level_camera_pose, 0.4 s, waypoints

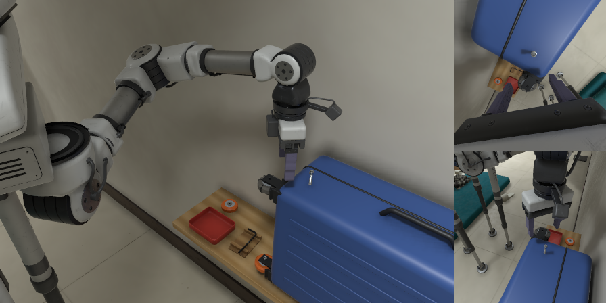R 119 494 667, 1 100 0, 2 0 -100, 73. Base. Camera 878, -1 57 82, 100 2 0
R530623417501600500502500400073 B500500500

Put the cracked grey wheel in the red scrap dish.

R522632420501600500437500422073
